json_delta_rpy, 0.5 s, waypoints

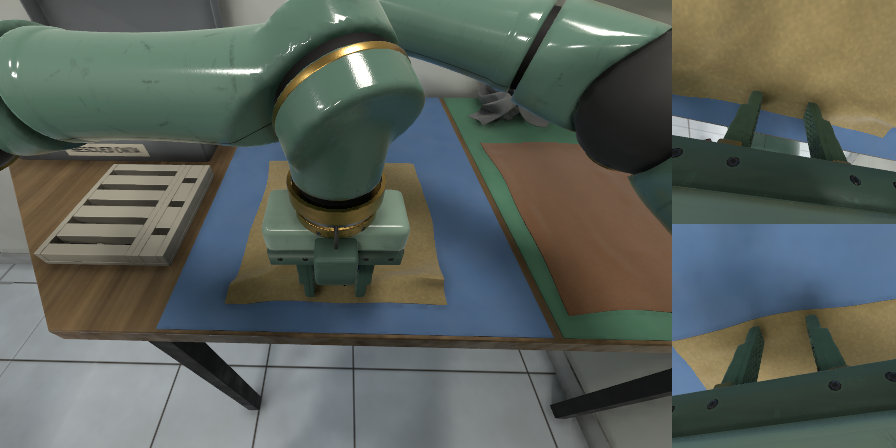R 697 -11 21, 6 -1 -100, -1 -100 1, 45. L 461 1 20, 0 1 -100, 0 -100 -1, 44. Base. Head 0 49. Camera 307 0 296, 66 0 -75, 0 -100 0

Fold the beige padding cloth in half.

{"right": {"position": {"x": 0.3, "y": -0.1, "z": -4.3}}, "left": {"position": {"x": 0.2, "y": 0.0, "z": -3.8}}}
